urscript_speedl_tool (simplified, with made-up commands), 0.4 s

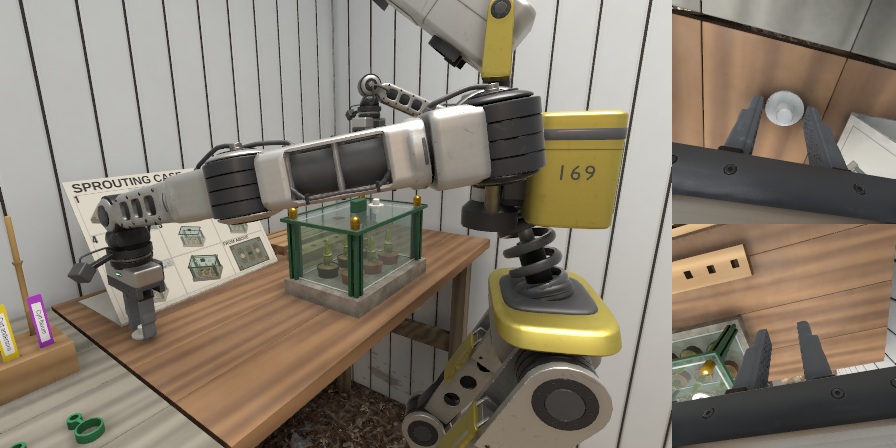R 98 94 1145, 0 100 0, 61 0 79, 27. L -354 335 606, 0 100 0, -79 0 61, 40. Base. Camera 1156, -1 25 97, 100 2 0

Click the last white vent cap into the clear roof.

right: speedl(in_tool([0.000, 0.000, 0.000, 0.00, 0.00, 0.00]), a=5)
right: rq_move(192)
left: speedl(in_tool([0.001, 0.000, -0.002, 0.00, 0.00, 0.00]), a=5)
left: rq_move(236)
set_base([0.000, 0.000, 0.000])
